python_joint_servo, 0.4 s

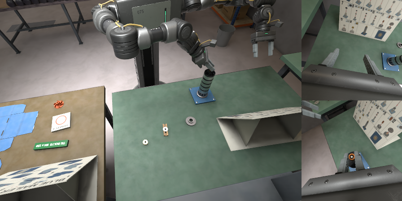R joints 99 -5 -92 100 -50 -20 -54, 474 213 238, 30 64 -71, 91 -42 0, 18. L joints 136 103 -121 118 -62 -7 -84, 460 552 216, 70 -12 -70, -17 -99 0, 76. Torso joints 675. Base. Camera 961 -241 790, -57 13 -81, 29 95 -5
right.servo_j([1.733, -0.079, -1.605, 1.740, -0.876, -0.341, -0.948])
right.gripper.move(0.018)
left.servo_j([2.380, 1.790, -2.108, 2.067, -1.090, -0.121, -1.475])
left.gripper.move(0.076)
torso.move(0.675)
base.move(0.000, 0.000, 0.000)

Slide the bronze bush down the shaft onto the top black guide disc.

right.servo_j([1.703, -0.080, -1.625, 1.742, -0.856, -0.368, -0.967])
right.gripper.move(0.000)
left.servo_j([2.380, 1.791, -2.107, 2.068, -1.090, -0.121, -1.475])
